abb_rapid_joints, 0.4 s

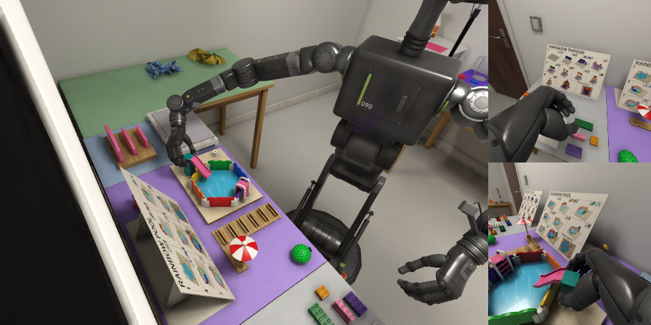R joints 18 64 -26 47 -44 68 123, 406 -523 104, 0 60 -80, 97 21 16, 46, tips 15 15 124, 21 77 126, 4 76 125, -12 77 121, -27 78 110. L joints 42 70 -48 115 58 -42 75, 488 241 264, 16 -62 -77, -97 -26 0, 18, tips 15 -30 125, 21 -63 125, 4 -63 126, -12 -63 122, -27 -65 109. Torso joints 381. Base. Camera 965 69 884, -61 -38 -70, -58 81 8
T_ROB_R: MoveAbsJ [18.2,64.2,-25.6,47.4,-43.5,67.9,123.2], vmax, fine, tool0;
T_ROB_R: g_MoveTo 46.2;
T_ROB_R: Set_thumb [15.1,15.4,124.1];
T_ROB_R: Set_index [21.0,76.7,125.6];
T_ROB_R: Set_middle [4.3,76.4,125.4];
T_ROB_R: Set_ring [-12.5,76.6,121.5];
T_ROB_R: Set_little [-27.3,77.8,109.6];
T_ROB_L: MoveAbsJ [42.1,69.5,-48.3,115.3,58.1,-42.2,75.4], vmax, fine, tool0;
T_ROB_L: g_MoveTo 17.6;
T_ROB_L: Set_thumb [14.8,-30.2,125.0];
T_ROB_L: Set_index [21.5,-62.9,125.0];
T_ROB_L: Set_middle [4.4,-62.6,125.6];
T_ROB_L: Set_ring [-12.4,-63.5,121.9];
T_ROB_L: Set_little [-27.2,-65.1,109.3];
Set_torso [381.3];
Set_base [0.0,0.0,0.0];

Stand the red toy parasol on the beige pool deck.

T_ROB_R: MoveAbsJ [15.9,68.5,-24.6,53.4,-41.5,66.4,126.7], vmax, fine, tool0;
T_ROB_R: g_MoveTo 46.3;
T_ROB_R: Set_thumb [14.6,16.2,124.1];
T_ROB_R: Set_index [21.0,77.1,125.5];
T_ROB_R: Set_middle [4.3,76.8,125.4];
T_ROB_R: Set_ring [-12.5,77.1,121.4];
T_ROB_R: Set_little [-27.3,80.2,109.6];
T_ROB_L: g_MoveTo 17.2;
T_ROB_L: Set_thumb [14.6,-30.3,124.9];
T_ROB_L: Set_index [21.4,-62.9,125.0];
T_ROB_L: Set_little [-27.2,-64.8,109.2];
Set_base [0.0,-0.1,0.0];
